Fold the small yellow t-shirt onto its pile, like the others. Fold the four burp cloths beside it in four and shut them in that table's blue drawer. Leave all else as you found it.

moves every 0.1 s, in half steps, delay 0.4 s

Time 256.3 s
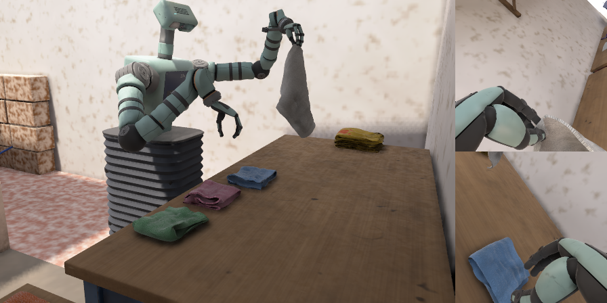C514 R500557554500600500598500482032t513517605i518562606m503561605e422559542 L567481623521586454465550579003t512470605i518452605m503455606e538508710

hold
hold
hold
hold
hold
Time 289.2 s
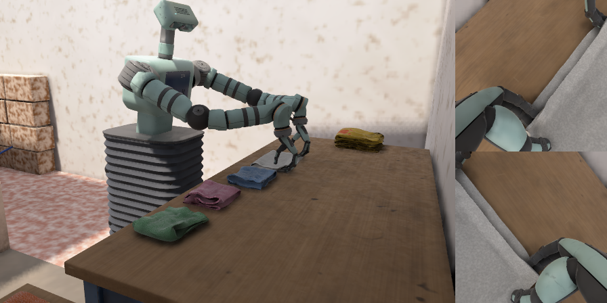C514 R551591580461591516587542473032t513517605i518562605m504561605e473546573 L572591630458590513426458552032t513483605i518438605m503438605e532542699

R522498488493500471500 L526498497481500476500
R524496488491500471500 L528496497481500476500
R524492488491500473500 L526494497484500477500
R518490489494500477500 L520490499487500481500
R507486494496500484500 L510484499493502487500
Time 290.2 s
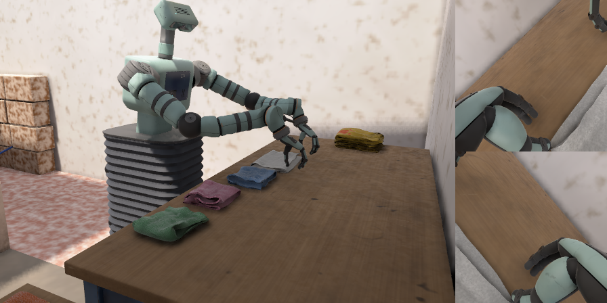C514 R561589575498600504596503471032t513517605i518562605m504561605e467552567 L584589628490599491419497559032t513483605i518438605m503438605e530547709

R489464490498500499500 L494462501506514492500
R489466490498500500500 L492466500506516492500
R490472494498500500500 L492472500505512495500
R491478496498500500500 L494478501503508497500
R493486498 L496486501
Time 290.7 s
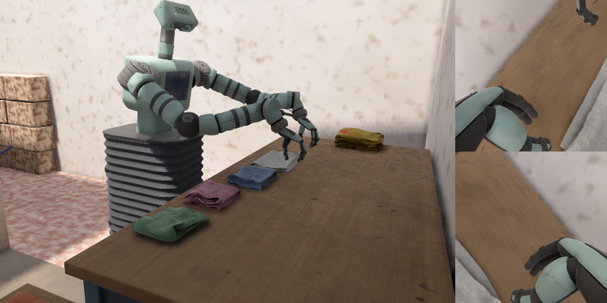C514 R560581573500600501596500471032t513517605i518562605m504561605e465551565 L583581628496600496426500567032t513483605i518438605m503438605e532544710

L498494500502502500500
hold
hold
R491492490 L489496490500508498500t500502500i500498500m500498500
R482484478 L481496482500516498500t500505500i500496500m500495500
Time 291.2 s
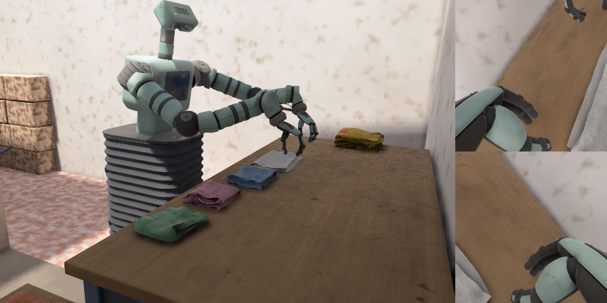C514 R558576572500600500596500471032t513517605i518562605m504561605e465550563 L582576628500600500432500573032t513483605i518438605m503438605e533541711

R473480468 L470496472500524500500i500496500
R465476461 L464496466500530500500
R463476460 L463496462500532500500
R461478460 L462496462498532500500
R461476460 L462496462498532500500
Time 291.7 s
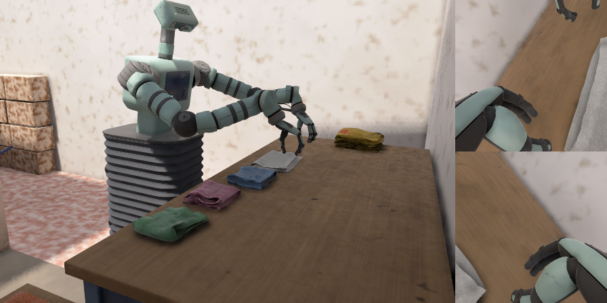C514 R556574568500600500596500471032t513517605i518562605m504561605e463550561 L580576626500600500438500579037t513485605i518436605m503436605e533541710

R460478463 L460496463500532500500
R458480463 L460496463500532500500
R456482464 L460498463500532500500
R456482466 L457498461500534500500
R457482468 L455500460500534500500
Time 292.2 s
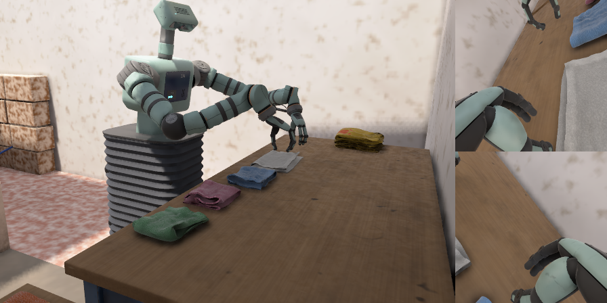C514 R546569557500600500596500471032t513517605i518562605m504561605e455550552 L570576615500600500465500594041t513487605i518434605m503433605e533542704

R453482469 L453502460498534500500
R451482469 L452506458498536500500
R449484472 L450508459498536500500
R448486472 L453510460498534500500
R446488473 L456514466498530500500
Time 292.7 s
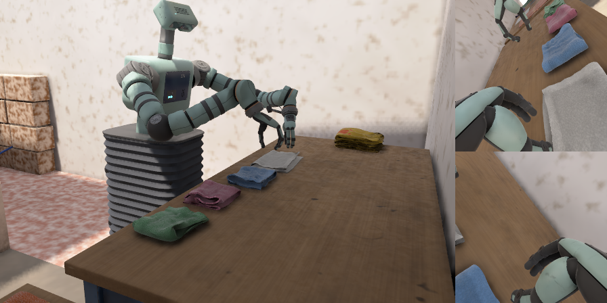C514 R535565548500600500596500471032t513517605i518562605m504561605e445550545 L560577605500600500494500600041t513487605i518434605m503433605e531542695

R446490474 L460518471498526500500
R449494480 L469522477500522500500
R455496485 L478526485500516500500
R465496490 L483526492500510500500
R474496494 L489526497500508500500
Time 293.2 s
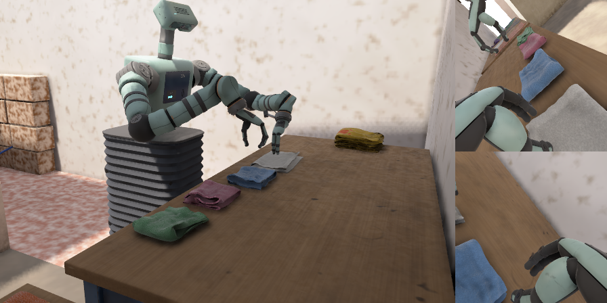C514 R519561539501600500596499471032t513517605i518562605m504561605e432549538 L546581592499600498529502596041t513487605i518434605m503433605e527543683

R485498498 L496526499
L498526500
L499520504
L499514504
L499508502
